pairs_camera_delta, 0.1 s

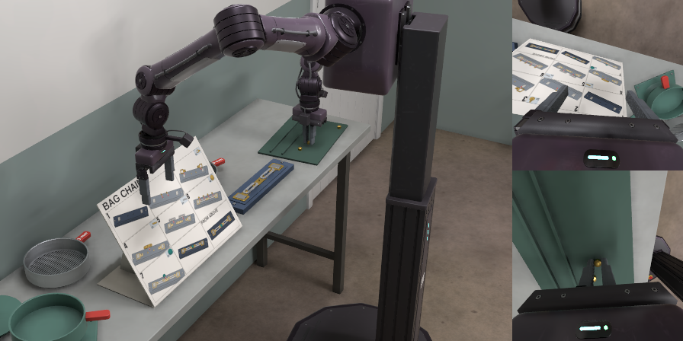R 184 -106 2638, 2 87 50, 86 24 -46, 13. L -242 42 1880, 2 87 50, -38 47 -80, 110. Base. Camera 1259, -2 -87 -50

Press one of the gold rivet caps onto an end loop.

R: position x=-6 y=-13 z=-16 grip=-13 | L: position x=+0 y=+0 z=+0 rotation rx=+0.0 ry=+0.0 rz=+0.1 | base forward=+0 left=+0 turn_left=+0.0
